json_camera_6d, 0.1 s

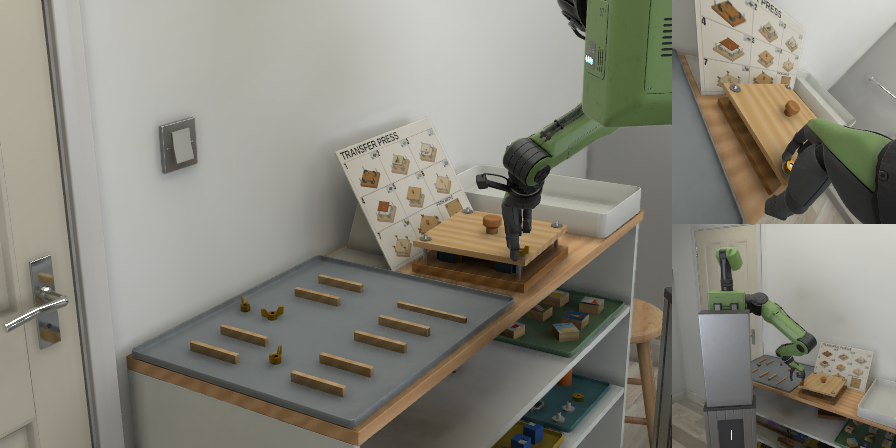R 343 45 1965, 3 96 29, 9 -29 95, 38, tips 15 8 125, 16 78 126, 6 44 74, -10 41 66. Base. Camera 766, -2 -95 -31
{"arm": {"position": [0.343, 0.045, 1.965], "rotation": [-0.996, 0.006, 0.092, 0.087, -0.289, 0.953], "gripper": 0.038, "thumb": [0.015, 0.008, 0.125], "index": [0.016, 0.078, 0.126], "middle": [0.006, 0.044, 0.074], "ring": [-0.010, 0.041, 0.066]}, "base": [0.000, 0.000, 0.000]}

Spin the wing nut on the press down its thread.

{"arm": {"position": [0.357, 0.044, 1.971], "rotation": [-0.993, 0.033, 0.111, 0.095, -0.308, 0.946], "gripper": 0.042, "thumb": [0.015, 0.008, 0.125], "index": [0.015, 0.087, 0.126], "middle": [0.006, 0.043, 0.074], "ring": [-0.010, 0.040, 0.065]}, "base": [0.000, 0.000, 0.000]}
